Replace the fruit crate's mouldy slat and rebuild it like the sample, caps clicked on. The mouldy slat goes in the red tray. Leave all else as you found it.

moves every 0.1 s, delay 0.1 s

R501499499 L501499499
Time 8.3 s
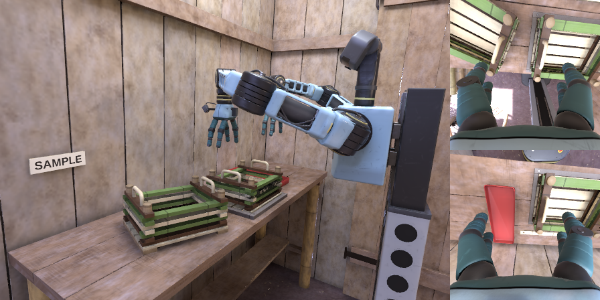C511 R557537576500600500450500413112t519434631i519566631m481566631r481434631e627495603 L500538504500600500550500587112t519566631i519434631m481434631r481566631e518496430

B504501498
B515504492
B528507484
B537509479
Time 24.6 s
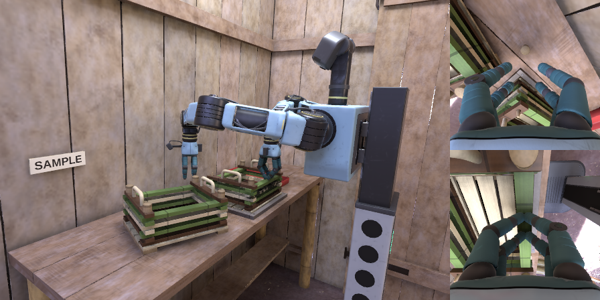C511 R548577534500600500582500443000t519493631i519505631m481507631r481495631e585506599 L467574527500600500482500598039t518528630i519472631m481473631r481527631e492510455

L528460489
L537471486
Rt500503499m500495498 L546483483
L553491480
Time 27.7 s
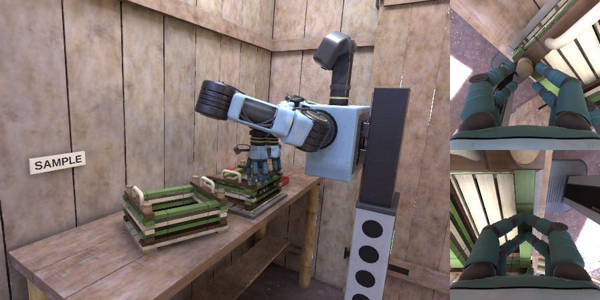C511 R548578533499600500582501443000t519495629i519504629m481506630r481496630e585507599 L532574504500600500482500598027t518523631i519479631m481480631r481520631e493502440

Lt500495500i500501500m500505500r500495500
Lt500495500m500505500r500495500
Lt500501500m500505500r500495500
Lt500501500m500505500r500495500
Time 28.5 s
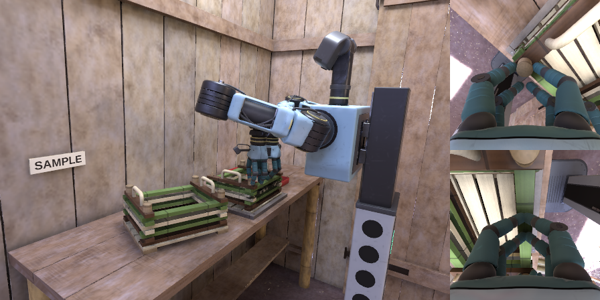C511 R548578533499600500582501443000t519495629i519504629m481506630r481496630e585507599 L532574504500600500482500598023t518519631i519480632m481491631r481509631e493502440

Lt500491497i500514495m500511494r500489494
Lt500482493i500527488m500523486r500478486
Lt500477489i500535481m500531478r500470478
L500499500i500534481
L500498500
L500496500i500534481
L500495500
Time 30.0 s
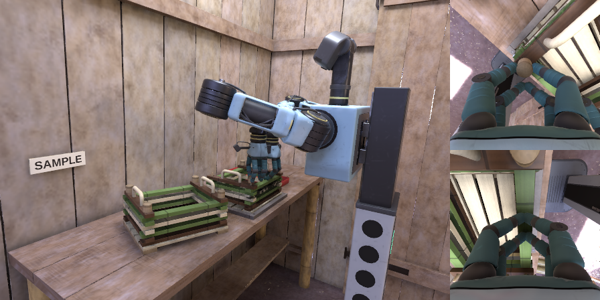C511 R548578533499600500582501443000t519495629i519504629m481506630r481496630e585507599 L531571504500600500482500598018t518517630i519482631m481495630r481506630e494501439

hold
hold
hold
L500500501
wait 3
R501503500t500522487i500467476m500466476r500533476 L500494500t500491497i500516494m500513493r500488494
R501496501500498499500t500512494i500481488m500480488r500519488 L499487500t500492498i500514495m500511495r500490495
R501486502500491499500t500488501i500511500m500509500r500489500 L496479502500503500500t500493498i500513496m500510495r500491496
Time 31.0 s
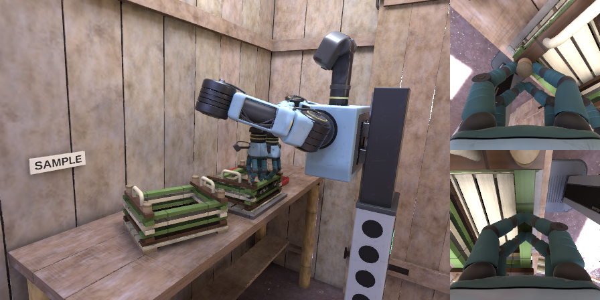C511 R548578533499600500582501443000t519494629i519504629m481506630r481496630e585507599 L531571504500600500482500598018t518517630i519482631m481495630r481506630e494501440

R500477503500484500500t500480501i500523501m500521501r500477501 L491475506500505500500t500494498i500511496m500508496r500492496
R499471507500479500500t500480502i500522502 L481475512500508500500
R496472511500476500500t500488501 L471478518500510500500i500510497m500507497r500493497
R493476517500475500500 L461484523500511500500t500494498
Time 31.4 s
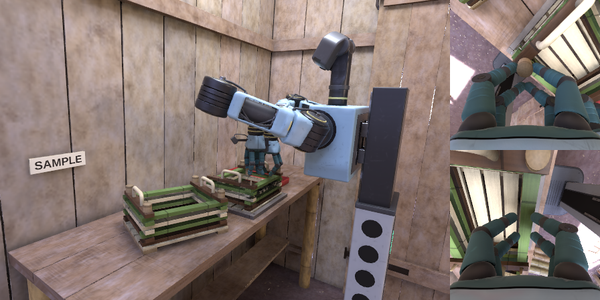C511 R548572534500600500589500455026t519477631i519520631m481520631r481480631e586505599 L528564506500600500486500599019t518517631i519482631m481494630r481506630e495499438

R490481521500475500500 L455489526500512500500i500511496m500509496r500492496e498501508
R489485524501475500500 L453493528500513501500t500493498i500513495m500510495r500490496e498501513
R489488526501475500500 L452495529501513501500t500492497i500515494m500512494r500489494e498501516
R489491527501475500500 L452497529501513501500t500490497i500516494m500513493r500488494
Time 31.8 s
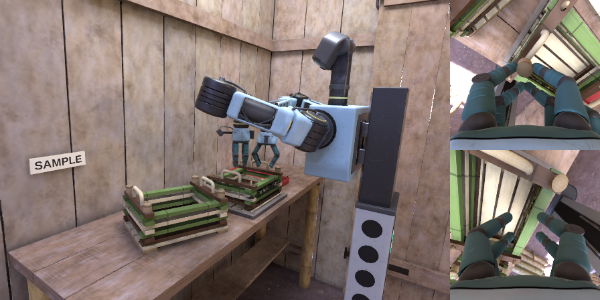C511 R544565542500600500599500485037t519473631i519527631m481527631r481473631e591504602 L512559515501600499502501600019t518517631i519482631m481494630r481506630e494499442

R488493527500475500500 L451499529501513501500t500489496i500517493m500514492r500486493
R487495528500475500500 L451504528500513501500i500518493m500515492
R487496528500475500500 L451509528500512501500
R487496528500475501500 L453516527500512501500
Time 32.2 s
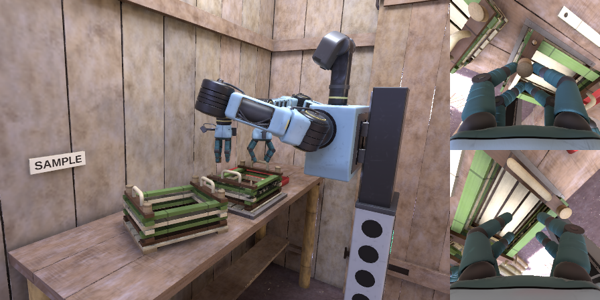C511 R540562550500600500599500510037t519473631i519527631m481527631r481473631e594505604 L498558523501600500514500599018t518517631i519482631m481495630r481506630e493500447

R488497528500475501500 L455522527501513501500
R487497528500475501500 L458528525501513502500
R487497528501475500500 L462533522501513502500
R487498529501475500500 L467539519501512502500
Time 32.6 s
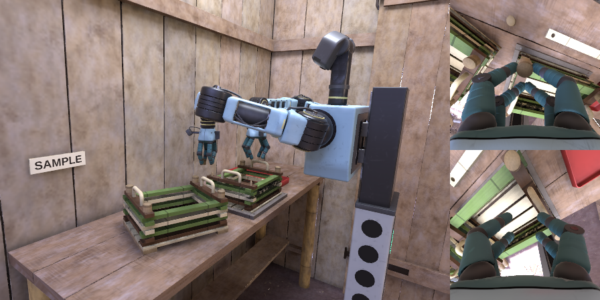C511 R536561559500600499593500538037t519473631i519527631m481527631r481473631e596507606 L483564532501600499528500596018t518517631i519482631m481495630r481506630e493505456

R487499528501474500500e504500502 L471544516501512501500
R488502528500475501500e502501501 L478549513501512501500
R488505526500475501500e501503501 L483552510501513501500
R490513522500475500500e501508502 L490554506501513501500
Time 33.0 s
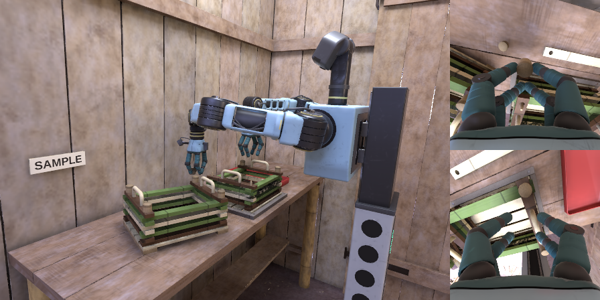C511 R531561568500600500578500562037t519473631i519527631m481527631r481473631e597508607 L473578538501600499541500591018t518517631i519482631m481495630r481506630e493513464

R493520516500476500500e498511501 L495554503501512502500
R496524510501483500500e498512501 L499548501501510501500
R499525504501490501500 L500539499500508501500
R500523501 L501528499500505501500
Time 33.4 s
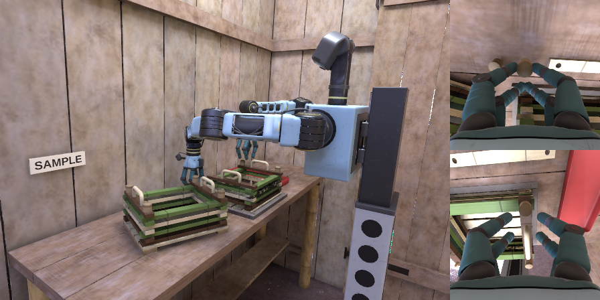C511 R528566575501600500559500580037t519473631i519527631m481527631r481473631e597511607 L470595539501600500553500585018t518517631i519482631m481495630r481506630e494521469

R501519499 L501519499
R501512499
R501506499 L501505499
hold
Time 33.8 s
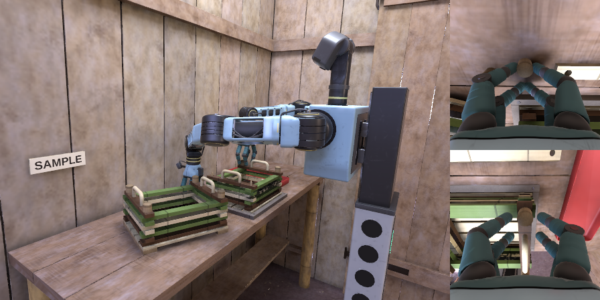C511 R528573575500600500556500583037t519473631i519527631m481527631r481473631e597513607 L470603539500600499557500582018t518517631i519482631m481495630r481506630e494525470

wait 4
R501499499 L501499499
hold
hold
L501500499t500495499i500509497m500507497r500493497
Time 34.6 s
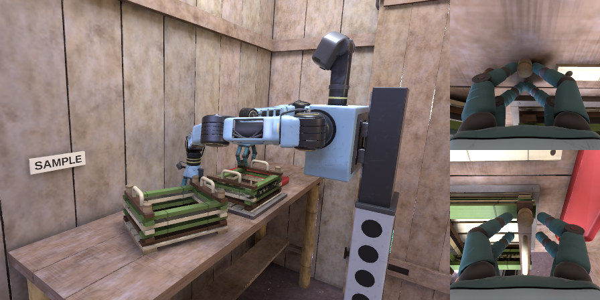C511 R528574575500600500557500582037t519473631i519527631m481527631r481473631e597514607 L470603539500600500557500582018t518517631i519482631m481495630r481506630e494525470

Lt500499500i500499500m500501500r500501500
Lt500502500i500498500m500498500r500502500
Lt500504500i500496500m500496500r500504500
Lt500511500i500491500m500484500r500515500
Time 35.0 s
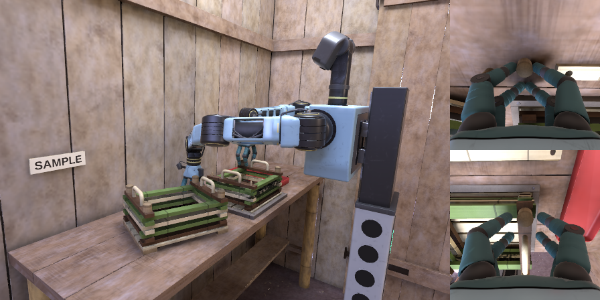C511 R528574575500600500557500582037t519473631i519527631m481527631r481473631e597514607 L470603539500600500557500582022t518519631i519480631m481493631r481508631e494525470

L501499499t500512500i500489500m500481500r500518500
L501491499t500505500i500495500
L501483499500499500500t500495500i500506500m500505500r500496500
L501474499500492500500t500495500i500505500m500504500r500496500
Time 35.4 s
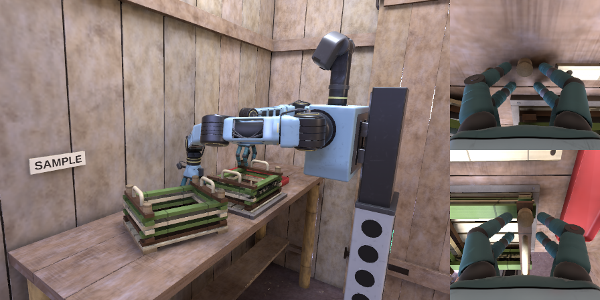C511 R528574575500600500557500582037t519473631i519527631m481527631r481473631e597514607 L470602539500600500557500582041t518528631i519472631m481476631r481524631e494525470

L501470499500485500500t500495500i500506500m500505500
L502468499500479500500t500495500i500506500m500505500r500496500
L503467500500476500500t500495500r500496500e500482498
L505467500500475500500t500495500i500506500m500505500r500496500e500482499
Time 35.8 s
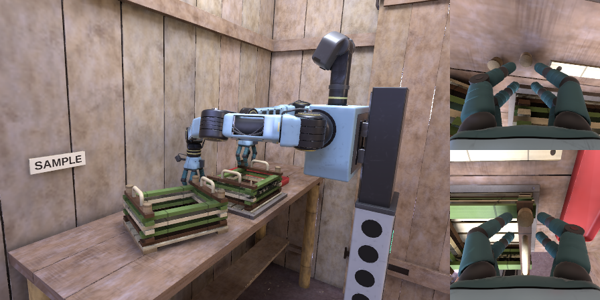C511 R528574575500600500557500582037t519473631i519527631m481527631r481473631e597514607 L470593539500600500542500591025t518521631i519480631m481484631r481518631e493521468

L506467501500474500500t500495500i500506500m500505500r500496500e501482499
L509468501500474500500t500495500i500506500m500505500r500496500e501484499
L511469502500475500500t500495500i500506500m500505500r500496500e502483500
L515471503500475500500t500495500i500506500m500505500r500496500e502485501
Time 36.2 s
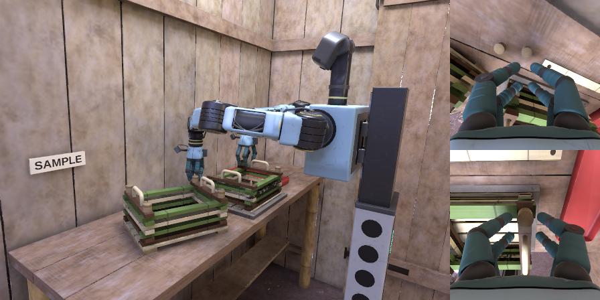C511 R528574575500600500557500582037t519473631i519527631m481527631r481473631e597514607 L472582540499600500514500599012t518515631i519486631m481489631r481513631e493515467

L519474504500475499500t500495500i500506500m500505500r500496500
L523477505500475499500t500495500i500506500m500505500r500496500
L525480506500475500500t500495500i500506500m500503500r500496500
L528484506500475500500t500495500r500496500
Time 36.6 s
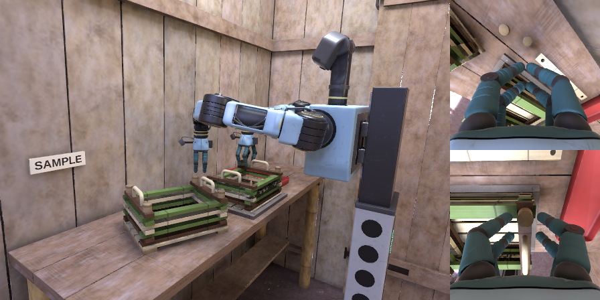C511 R528574575500600500557500582037t519473631i519527631m481527631r481473631e597514607 L478574541500600500486500599000t518509631i519493631m481494631r481509631e494510467

L530488507500474500500t500498499i500505498m500505498r500496499
L531491507500474499500t500495498i500509496m500508497r500493497
L532494507500474499500t500496498i500507496m500507497
L532497508500475500500i500507497
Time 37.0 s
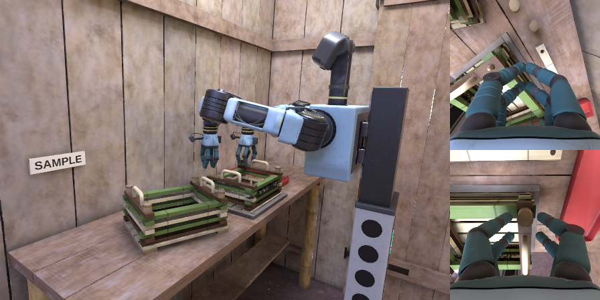C511 R528574575500600500557500582037t519473631i519527631m481527631r481473631e597514607 L487570544500600500458500591000t518507631i519495631m481495631r481508631e495506468

L532499508500475500500r500494498
L532502508500475500500
L531505507500475499500i500506498m500505498r500495498
L527511506500476499500t500497498
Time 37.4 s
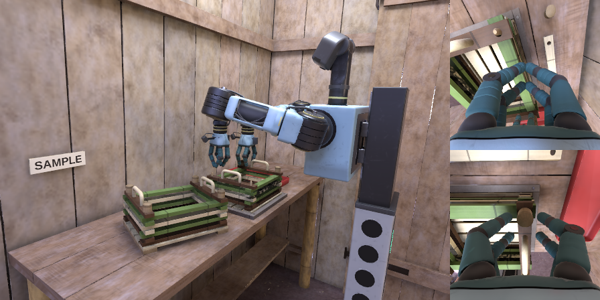C511 R528574575500600500557500582037t519473631i519527631m481527631r481473631e597514607 L499570547500600500432500573000t518507631i519495631m481495631r481508631e497504471

L521516504500478500500
L514518502500484500500i500505497m500505497
L507516500
L503513499
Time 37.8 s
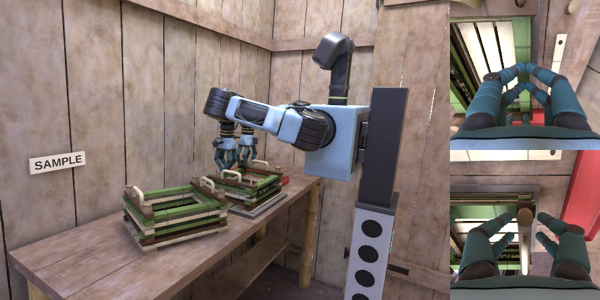C511 R528574575500600500557500582037t519473631i519527631m481527631r481473631e597514607 L504575549500600500419500559000t518507631i519495631m481495631r481508631e497505473

L501511499t500497499r500496498
L501509499m500505498
L501508499t500498499
L501509499500500500500i500504498m500504498
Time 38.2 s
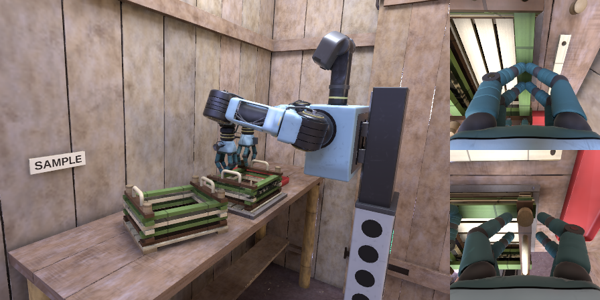C511 R528574575499600500557500582037t519473631i519527631m481527631r481473631e597514607 L504578549500600500418500557000t518507631i519495631m481495631r481508631e497507474

L500511499t500488494i500518490m500518490r500482490
Lt500479488i500530479m500530479r500469480
Lt500475484i500535472m500535472r500464473
hold
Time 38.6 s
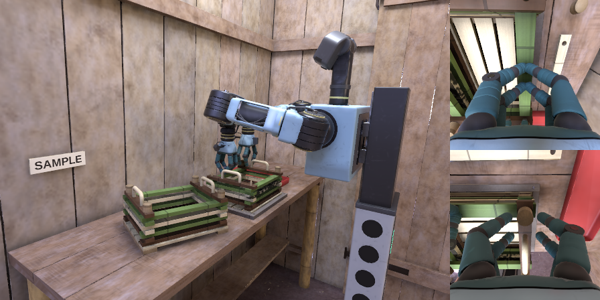C511 R528574575499600500557500582037t519473631i519527631m481527631r481473631e597514607 L504578549500600501418499557000t518506629i519496630m481497630r481506630e497507474

Li500535473
hold
Lt501476485m500535473
Rt500502500i500496500m500497500r500503500
Rt500507498i500490497m500491498r500509498
Rt500503499i500496499m500497499r500503499
Rt500500501i500501500m500501500r500499500 Lr500464474
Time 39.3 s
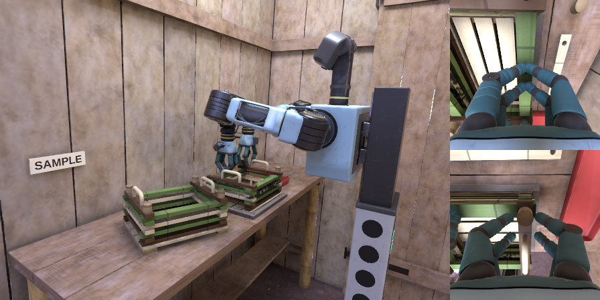C511 R528574575499600500557500582028t519477630i519521630m481522630r481478630e597514607 L504578549500600501418500557000t519506629i519497629m481497629r481506630e497507474

Rt500503501i500498501m500498501r500503501
Rr500503501
Rt500505500
Rt500505500i500496500m500496500r500504500
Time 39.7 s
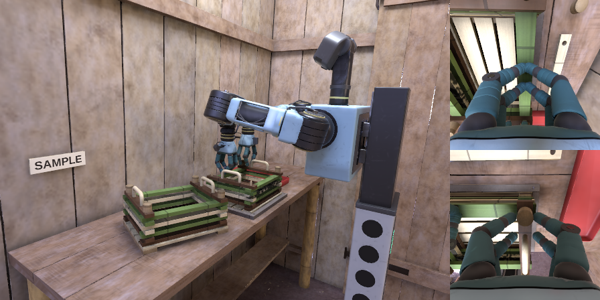C511 R528574575499600500557500582023t519480631i519520631m481520631r481480631e597514607 L504578549500600501418500557000t519506629i519497629m481497630r481506630e497507474

Rt500505500i500501500m500496500r500504500
Rt500500499i500501500m500496500r500504500
Rt500499499m500496500r500504500
Rt500499500m500496500r500504500
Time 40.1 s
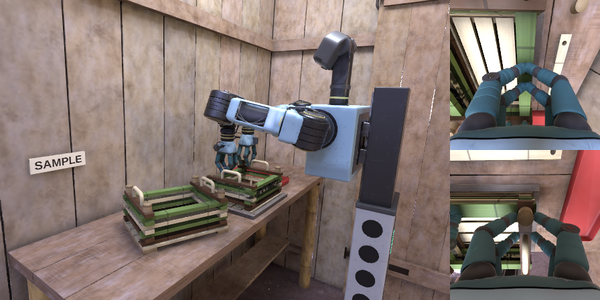C511 R528574575499600500556500583022t519482631i519520631m481516631r481484631e597514607 L504578549500600501418500557000t519506629i519497629m481497630r481506630e497507474

Rm500496500r500504500
Rm500496500r500504500
Rm500496500r500504500
Rm500496500r500504500
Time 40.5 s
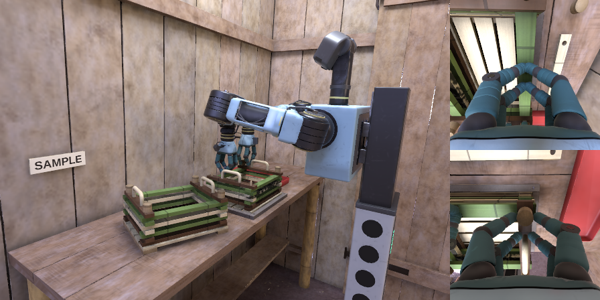C511 R528574575499600500557500582023t519481631i519520631m481512631r481488631e597514607 L504578549500600501418500557000t519506629i519497629m481497630r481506630e497507474

Rm500496500r500504500
Rm500496500r500504500
Rm500496500r500504500
Rt500502500i500498500m500499500r500501500
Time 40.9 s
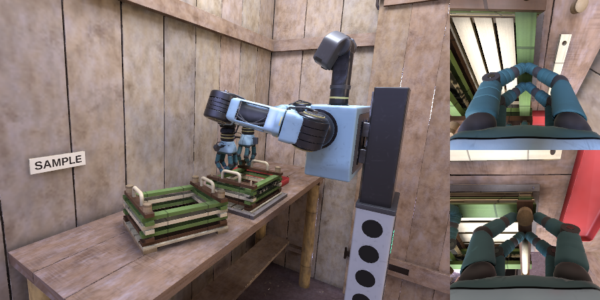C511 R528574575499600500557500582023t519481631i519520631m481507631r481493631e597514607 L504578549500600501418500557000t519506629i519497629m481497630r481506630e497507474

Rt500511496i500485495m500487494r500513494
Rt500519492i500473488m500476485r500524485
Rt500523488i500467482m500469478r500531478
Rt500522489
Ri500468482m500471479
R499498501t500521490
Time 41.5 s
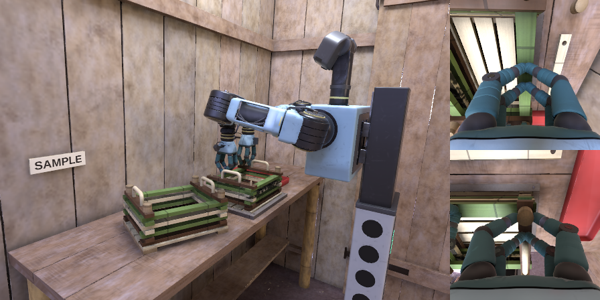C511 R528574575500600500556500583016t518484630i519517630m481505630r481495630e597514607 L504578549500600501418499557000t519506629i519497629m481497630r481506630e497507474

R499496501
R499495501
R499495501
R499496500t500518492i500471485m500474483r500527482
R499496500t500512495i500480491m500482489r500519489
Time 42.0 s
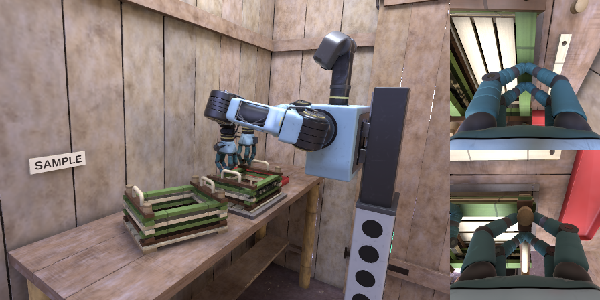C511 R528572575500600500557500583016t518485630i519517630m481505630r481495630e597513607 L504578549500600501418499557000t519506629i519497629m481497630r481506630e497507474

Rt500508497i500485494m500487493r500513493
R500497500
hold
hold
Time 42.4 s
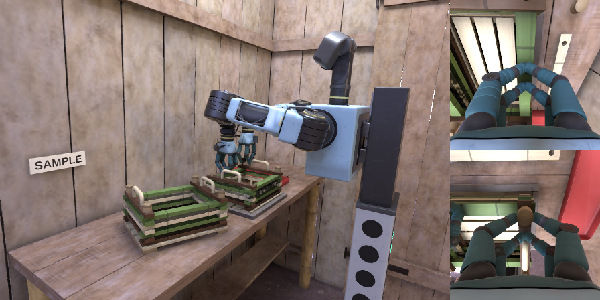C511 R528572575499600500557500582017t518484630i519517630m481506630r481495630e597513607 L504578549500600501418500557000t519506629i519497629m481497630r481506630e497507474

hold
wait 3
R498501500
hold
hold
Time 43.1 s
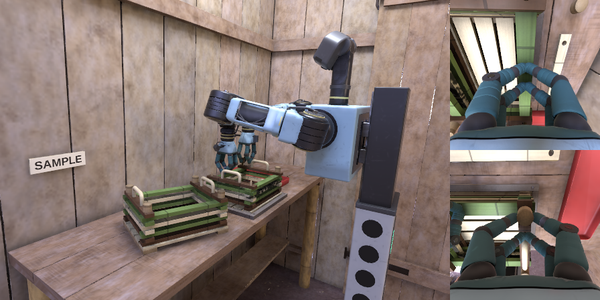C511 R528571575499600500557500582017t518484630i519517630m481506630r481495630e597513607 L504578549500600501418499557000t519506629i519497629m481497630r481506630e497507474

hold
R499494500t500509498i499486495m500488494r500513494 L500503499r500465474
R500488500t501507498i499488496m500490495r500511495 L500496498t500482490i500527482m500526482r500472482
R503479505t501506499i499490497m500491496r500509496 L502489497t500495498i500509495m500508495r500490495e501492498
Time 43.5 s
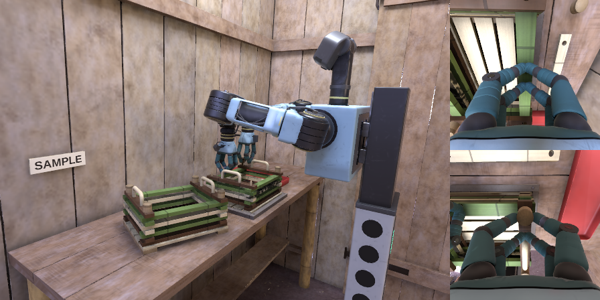C511 R528570575500600500557500582018t518483630i519517630m481506630r481494630e597512607 L504578549500600500418500557000t519506629i519496630m481497630r481506630e497507474

R509473511i499491497m500492497r500508496 L505482495t500504501i500494501m500494501r500503501e501488496
R519474522t500505499i499491497m500493497 L512479490t500505501i500493501m500493501r500504501e500487493
R528480533i499492498r500507497 L518481486t500504501r500504501e499488490
R534490544i499491497 L523486481e498489487
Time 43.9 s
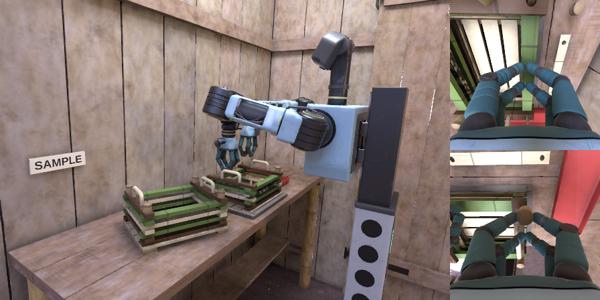C511 R531563580499600500557500583018t519483631i519517631m481506630r481494630e601510608 L506573547500600500418500557002t519510630i519491631m481491631r481509630e497504473

R537499549t500507498i499490497m500491496r500509496 L528490478e498489486
R538509551i499488496m500489495r500511495 L531493475
R538516550500500499500t500509497i499487495m500488494r500512494 L533496473
R537523549i499485494m500487493r500513493 L534498472
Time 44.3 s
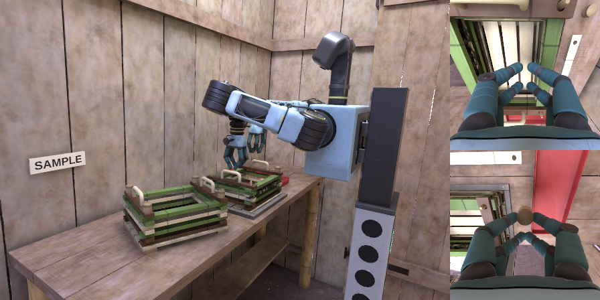C511 R542563596499600500556501583018t519483631i519518631m481506630r481494630e616511612 L515570540499600500418499557006t519511631i519489631m481489631r481511631e497500468

R536527548t500510496i499484493m500485492r500515492 L534500472
R535531547 L534500472
R534534545m500486493r500514493 L534501472
R534535544 L533503472
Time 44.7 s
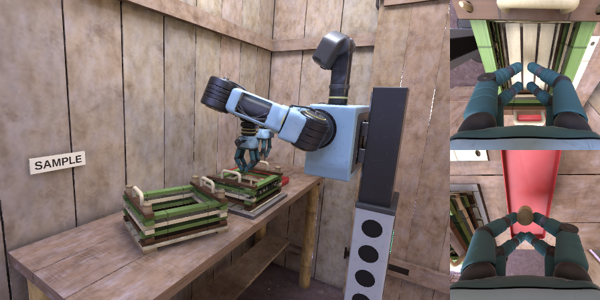C511 R555573614500600499557501582017t519484631i519517630m481506630r481495630e632517613 L528569531499600500418499557006t519511631i519489631m481489631r481511631e496497463

R534535544 L532504474
R534535544 L528506477
R533536543 L523508481
R531539541 L516511486
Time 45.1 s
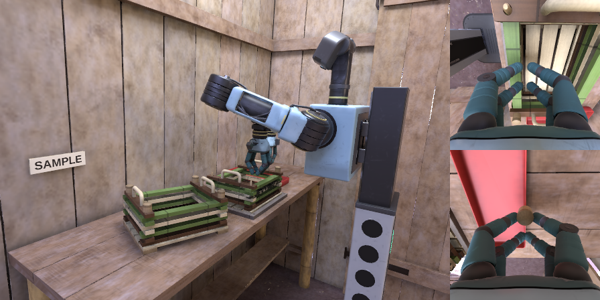C511 R564584627500600499557501582017t519484631i519517630m481506630r481495630e638520613 L536571524499600500418499557006t519511631i519489631m481489631r481511631e496496462

R528541536 L510513490
R521540527 L506514494
R514536518 L503514496e500503504
R507527509 L501510498
